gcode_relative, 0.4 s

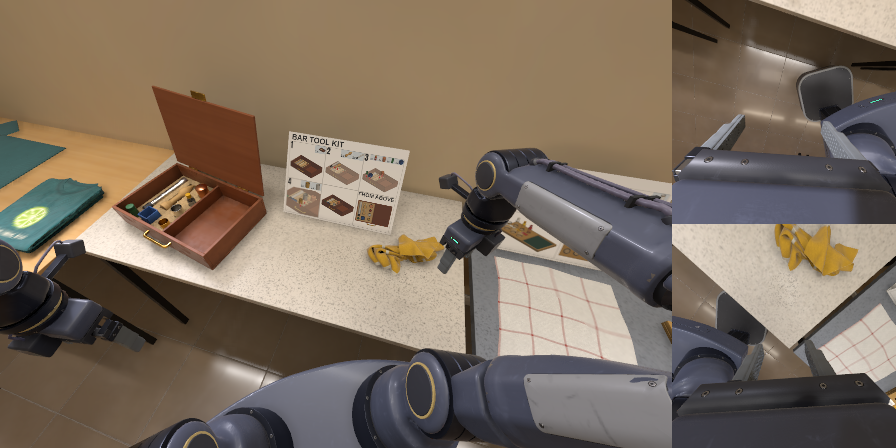R 271 -330 301, 0 0 -100, 34 -94 0, 58. L 271 329 302, 0 0 -100, -34 -94 0, 110. Base. Head -14 50. Camera 45 -20 765, 62 -15 -77, -24 -97 0

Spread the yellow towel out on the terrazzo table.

T1 G91 G1 X0.4 Y1.0 Z0.2
T2 G91 G1 X3.0 Y-10.5 Z-2.9 A0.5 B-0.1 C-1.5 S106.0
M100 (base) 0.0 0.4 0.0
